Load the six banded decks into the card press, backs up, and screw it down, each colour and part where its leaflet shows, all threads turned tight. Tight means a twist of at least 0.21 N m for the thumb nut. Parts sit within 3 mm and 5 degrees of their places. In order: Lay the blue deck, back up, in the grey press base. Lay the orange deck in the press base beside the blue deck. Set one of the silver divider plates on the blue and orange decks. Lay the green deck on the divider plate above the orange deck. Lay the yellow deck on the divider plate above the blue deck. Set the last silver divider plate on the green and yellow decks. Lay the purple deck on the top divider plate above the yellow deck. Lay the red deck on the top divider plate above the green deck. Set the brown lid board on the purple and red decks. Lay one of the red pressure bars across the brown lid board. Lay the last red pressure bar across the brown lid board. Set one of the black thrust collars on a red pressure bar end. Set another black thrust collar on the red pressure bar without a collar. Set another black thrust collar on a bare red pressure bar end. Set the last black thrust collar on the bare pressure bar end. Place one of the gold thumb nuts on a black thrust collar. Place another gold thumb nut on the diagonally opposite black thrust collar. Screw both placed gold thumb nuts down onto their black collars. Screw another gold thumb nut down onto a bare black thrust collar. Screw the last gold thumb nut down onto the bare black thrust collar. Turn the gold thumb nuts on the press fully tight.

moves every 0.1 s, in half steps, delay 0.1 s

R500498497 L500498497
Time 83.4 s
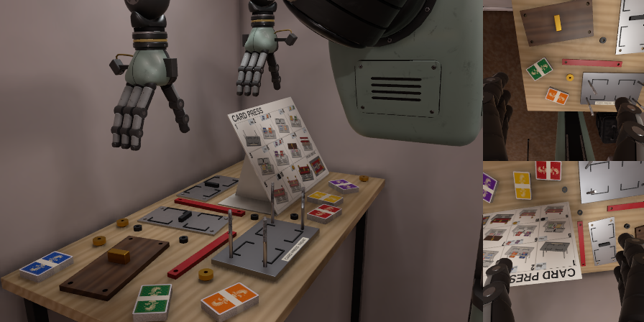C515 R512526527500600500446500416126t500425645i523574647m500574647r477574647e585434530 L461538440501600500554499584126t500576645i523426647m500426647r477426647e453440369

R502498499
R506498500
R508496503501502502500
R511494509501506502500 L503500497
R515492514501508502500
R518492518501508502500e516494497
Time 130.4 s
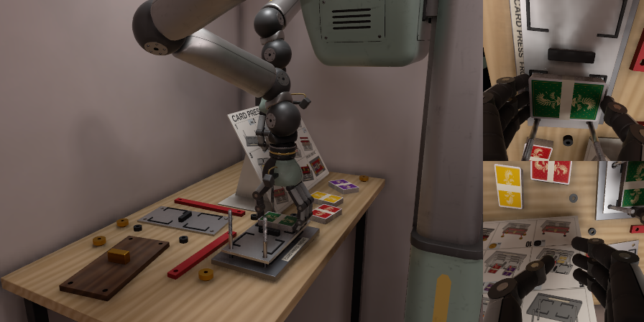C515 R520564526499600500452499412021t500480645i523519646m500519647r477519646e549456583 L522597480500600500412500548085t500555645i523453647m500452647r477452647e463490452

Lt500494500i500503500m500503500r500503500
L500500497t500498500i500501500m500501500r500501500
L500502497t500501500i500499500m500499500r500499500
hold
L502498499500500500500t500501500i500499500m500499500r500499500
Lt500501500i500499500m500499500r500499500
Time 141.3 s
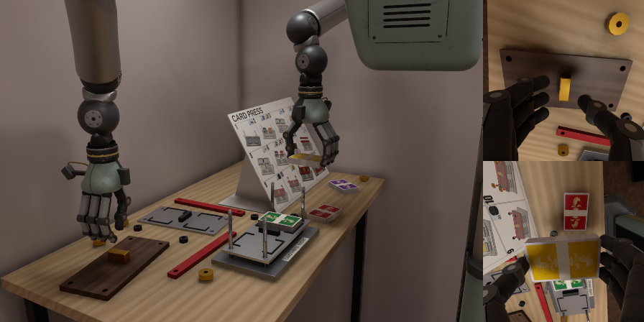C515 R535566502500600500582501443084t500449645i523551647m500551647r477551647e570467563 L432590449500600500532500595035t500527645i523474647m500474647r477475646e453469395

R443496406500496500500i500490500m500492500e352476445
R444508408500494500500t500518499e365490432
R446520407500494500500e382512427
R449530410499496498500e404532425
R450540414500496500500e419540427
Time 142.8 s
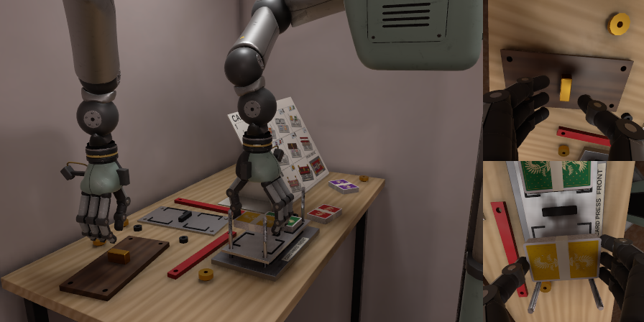C515 R507587456500600500587500451084t500449645i523550647m500551647r477551647e519482520 L431590449500600500532500595035t500527645i523474647m500474647r477475646e453469395

hold
R504498502
R505498503
hold
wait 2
R500516500503500500500
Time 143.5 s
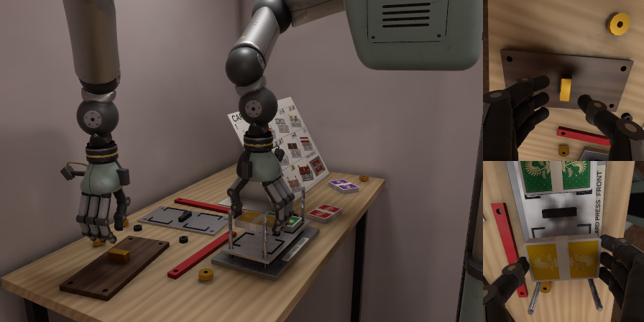C515 R507586457500600500587500451084t500449645i523550647m500551647r477551647e519481520 L431590449500600500532500595035t500527645i523474647m500474647r477475646e453469395

R498532501506500500500
R500538500506500500500
R502534499506500500500
R503522500
R502512499
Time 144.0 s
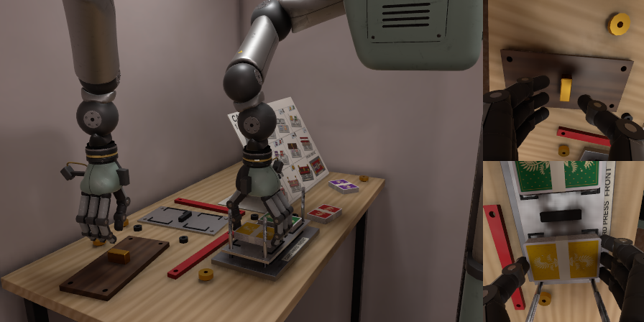C515 R506595457500600505587503451084t500449645i523550647m500551647r477551647e518487516 L431590449500600500532500595035t500527645i523474647m500474647r477475646e453469395

R503504497
R505500496498500501500
R503502497493500501500
R503504500490500501500
hold
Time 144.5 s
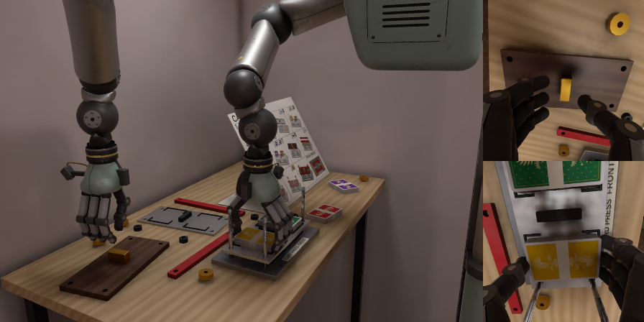C515 R507597456499600502587501451084t500449645i523550647m500551647r477551647e520488518 L431590449500600500532500595035t500527645i523474647m500474647r477475646e453469395

R502500499497500500500
hold
hold
R503500497t500513500i500493500m500494501r500493500
Rt500504500i500498500m500498500r500498500
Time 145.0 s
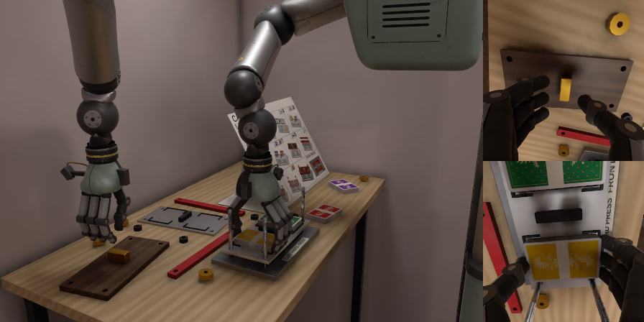C515 R507597456499600500587500451086t500447645i523551647m500551647r477551647e520488519 L431590449500600500532500595035t500527645i523474647m500474647r477475646e453469395

Rt500499500i500501500m500501500r500501500
hold
Ri500501500m500501500r500501500
Rt500499500i500501500m500502500r500501500
R503496500t500498500i500503500m500503500r500503500
R503490500t500493500i500506500m500506500r500506500
R501472502t500493500
R501452502t500495500m500503500r500503500
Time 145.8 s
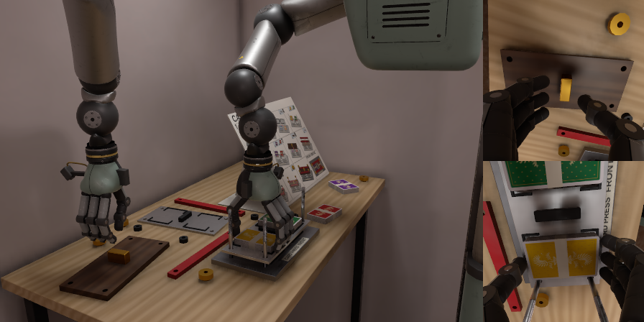C515 R506593456499600499587500451098t500441645i523557647m500557647r477557647e520487519 L431590449500600500532500595035t500527645i523474647m500474647r477475646e453469395

R503448500t500498500
R504456502
R503474500
hold
hold
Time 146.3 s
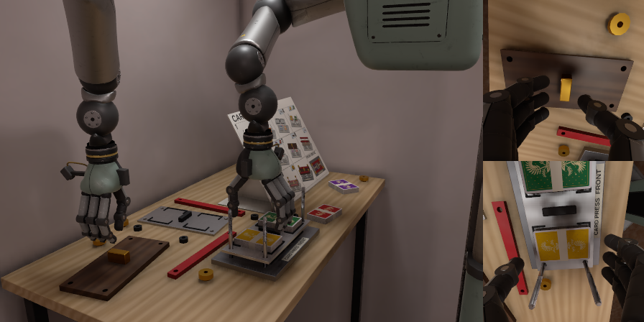C515 R507585456499600499587500451099t500440645i523557647m500557647r477557647e519481521 L431590449500600500532500595035t500527645i523474647m500474647r477475646e453469395

Rt500501500
R500498503t500503500i500499500m500499500r500499500
R490500513t500507500i500495500m500495500r500495500e502490509
R478502527t500509500i500492500m500492500r500492500
R472504535500498500500t500511500i500489500m500489500r500489500
R467504539500496500500i500488500m500488500r500489500
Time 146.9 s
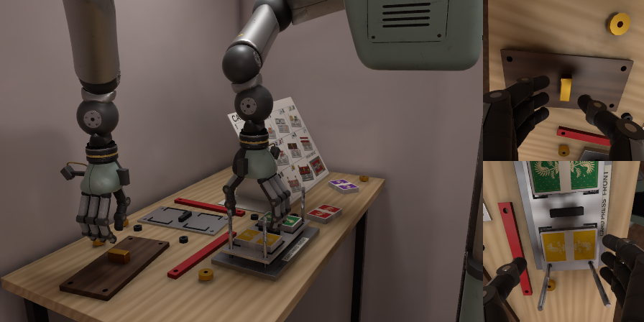C515 R502586461500600500587500451084t500448645i523550647m500550647r477550647e520480523 L431590449500600500532500595035t500527645i523474647m500474647r477475646e453469395

R463504543t500506500i500488500m500488500r500488500
R461504547500498500500t500505500i500488500m500488500r500488500
R458504549500496500500t500506500i500488500m500488500r500488500
R458504549500496500500t500507500i500488500m500488500r500488500
R458504549500496500500t500509500i500490500m500494500r500494500
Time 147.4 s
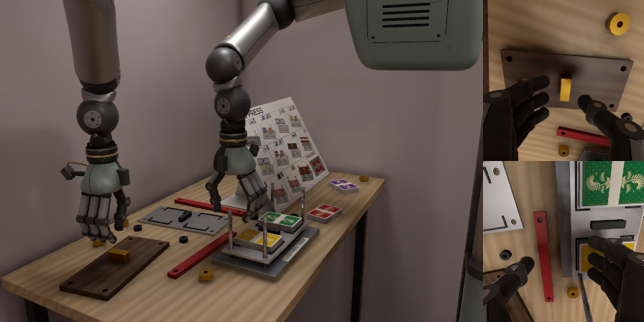C515 R490588474500600500589500454059t500456645i523533647m500533647r477533647e523477528 L431590449500600500532500595035t500527645i523474647m500474647r477475646e453469395

R458506549t500510500i500495500m500495500r500495500
R457506548500498500500t500511500i500496500m500496500r500496500e497488500
R457504548501496502500t500504500i500499500m500499500r500499500e495488497
R455502549501496502500t500507499i500494499m500495499r500494499
R460504548500498500500t500501500i500499500m500498500r500498500
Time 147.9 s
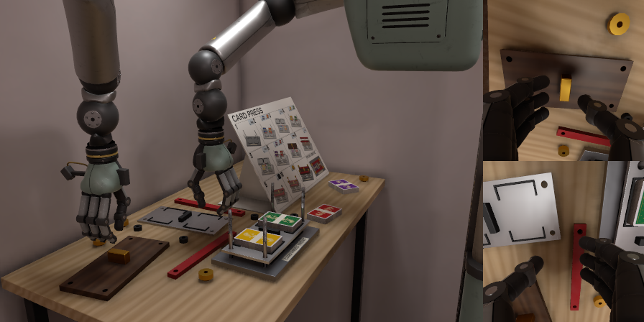C515 R478589488500600500590500457043t500466645i523527647m500528647r477528647e523475529 L431590449500600500532500595035t500527645i523474647m500474647r477475646e453469394

R460504548500496500500t500504500
R458506549t500505500i500499500m500498500r500498500
R457504548t500514496i500494498m500493498r500493498
R460504545501498502500t500502500i500501500m500501500r500501500
R466504540501496502500
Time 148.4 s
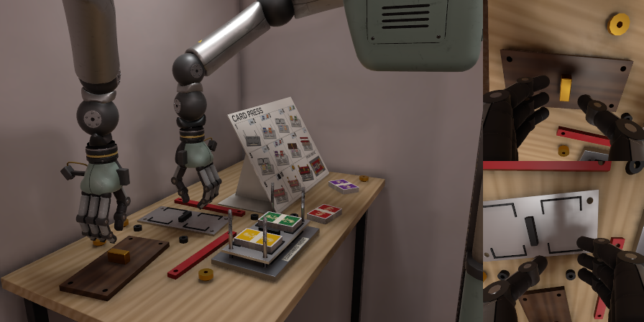C515 R466591500500600500591500459030t500475644i523523646m500523646r477523646e521476526 L431590449500600500532500595035t500527645i523474647m500474647r477475646e453469394

R472502535t500496502m500504501r500504501
R475502529500498500500
R480502523
R490500513
hold
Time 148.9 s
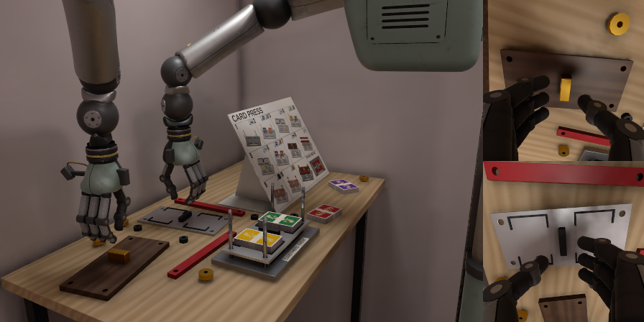C515 R459592508501600500592499461036t500472645i523526646m500526647r477526647e519478522 L431590449500600500532500595035t500527645i523474647m500474647r477475646e453469394

hold
hold
R504516499t500502500i500498500m500498500r500498500
R509536498t500506500i500495500m500495500r500495500
R509546498
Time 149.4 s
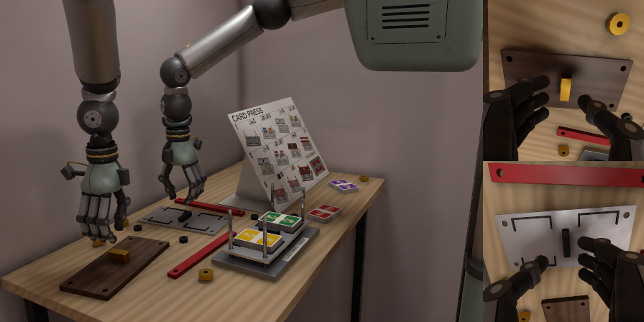C515 R459595508501600500592500461035t500473645i523525646m500525647r477525647e519480521 L431590449500600500532500595035t500527645i523474647m500474647r477475646e453469394

R507546499498502501500t500503499i500499500m500499500r500499500
R506534498t500510497i500495499m500495499r500495499
R504520499501500502500t500502500i500499500m500499500r500499500
R503508500t500507498i500496499m500496499r500496499
R503502500t500497501i500500501m500500501r500501500
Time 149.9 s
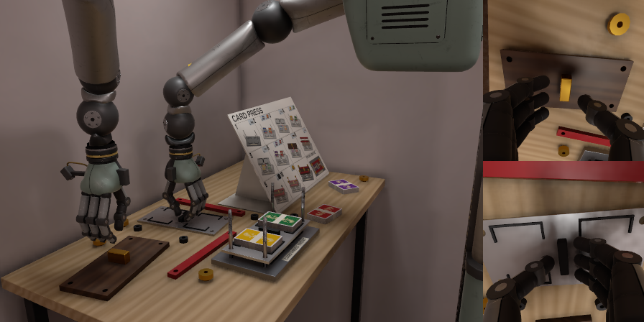C515 R460605508500600500592500461021t500481644i523520646m500520646r477520646e519486518 L431590449500600500532500595035t500527645i523474647m500474647r477475646e453469394

hold
Rr500501501
Rt500500501i500499500m500498500r500499501
R503498497t500504501i500495500m500495500r500496501
R503500497t500504500m500494500r500495500
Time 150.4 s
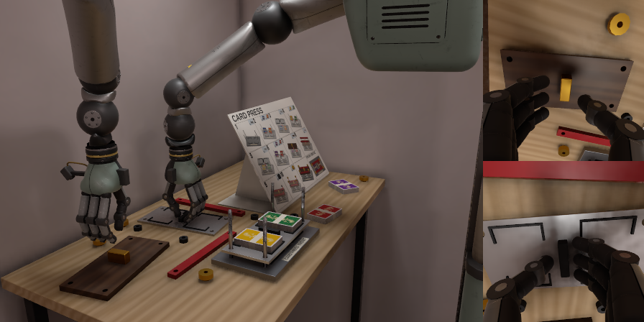C515 R460605508500600500592500460021t500479645i523518647m500519647r477519647e519486518 L431590449500600500532500595035t500527645i523474647m500474647r477475646e453469394

Rt500505500i500495500m500494500r500495500
Rt500505500i500495500m500494500r500494500
Rt500505500i500495500m500494500r500495500
R504498502t500505500i500495500m500494500r500495500
Rt500503500i500499500m500500499r500494500
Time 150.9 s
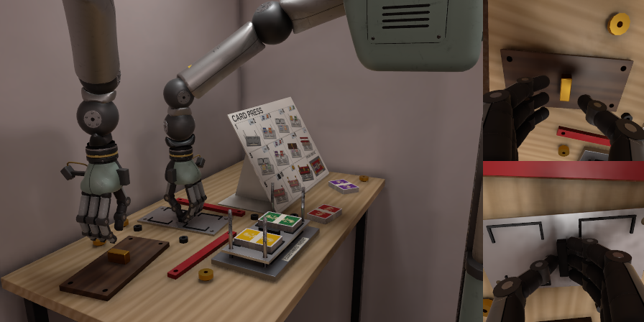C515 R460605508500600500592500461009t500485646i523512647m500512648r477512648e519486518 L431590449500600500532500595035t500527645i523474647m500474647r477475646e453469394

R501500502t500510496i500495498m500494498r500494498
Rt500520490i500489495m500489495r500489495
Rt500528483i500484492m500483492r500485492
Rt500527484i500485493m500484493
Rt500527484i500484493m500484493r500484493
R503494500t500527485
R503488500
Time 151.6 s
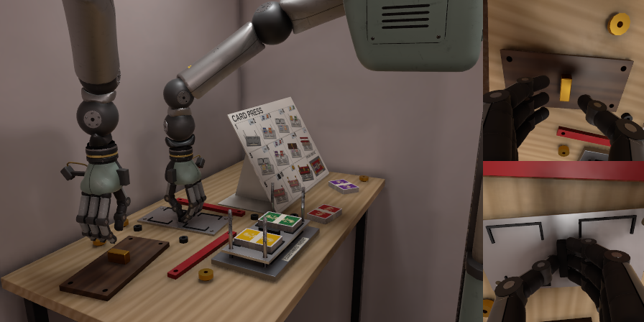C515 R460605508500600500592500461006t500487644i523511646m500511646r477511646e519487518 L431590449500600500532500595035t500527645i523474647m500474647r477475646e453469394

R504466499500496500500
R508440493500488500500
R519418479500472500500
R531412465500456500500e505424530
R537410455500450500500e504420523
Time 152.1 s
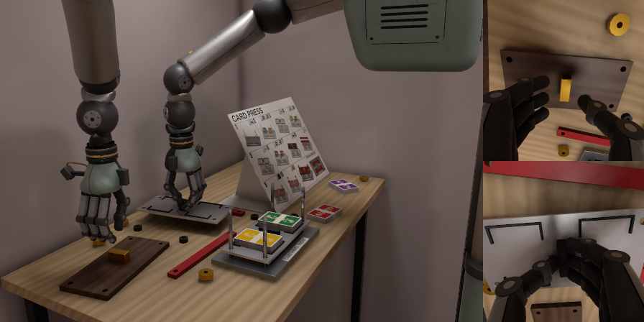C515 R462592505500600500597500475006t500487644i523511646m500511647r477511647e520473526 L431590449500600500532500595035t500527645i523474647m500474647r477475646e453469394

R543416449500450500500
R551426446499452498500
R555434442499450498500
R564450440502450499500
R573464437502450499500
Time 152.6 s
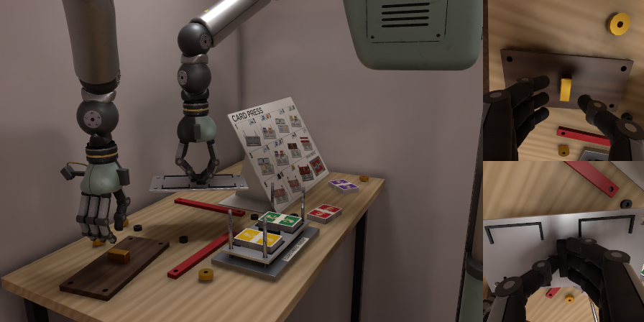C515 R477571489499600500596500527006t500487644i523511646m500511647r477511647e522456530 L431590449500600500532500595035t500527645i523474647m500474647r477475646e453469394

R583478437499450498500
R585490443499452498500e498484494
R588498448499452498500e495486491
R590498451500450500500
R591498456500452500500
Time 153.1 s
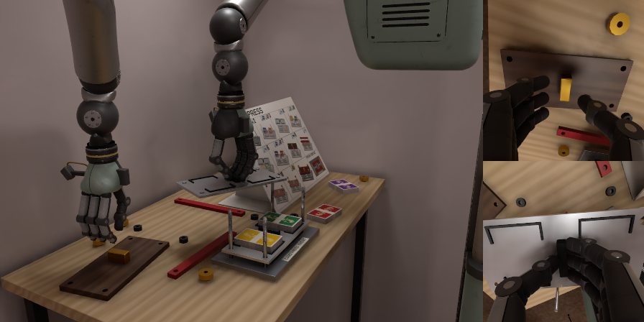C515 R500568473500600500573500569006t500487644i523511646m500511647r477511647e522452528 L431590449500600500532500595035t500527645i523474647m500474647r477475646e453469395

R590496460499454498500
R575496470499464498500
R552496481500474500500
R528498489500486500500
R510498497
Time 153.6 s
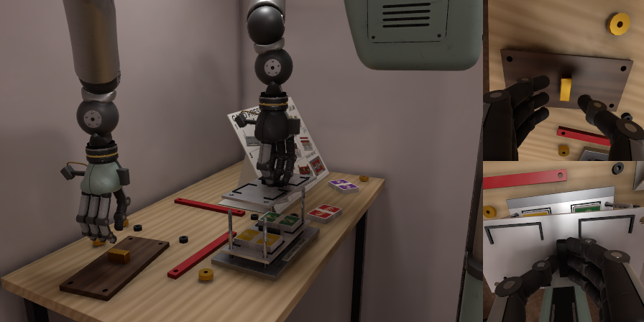C515 R517568466499600500549500587006t500487644i523511646m500511647r477511647e520452525 L431590449500600500532500595035t500527645i523474647m500474647r477475646e453469395

hold
hold
R490508506503500497500
R478520511
R482524510503500497500
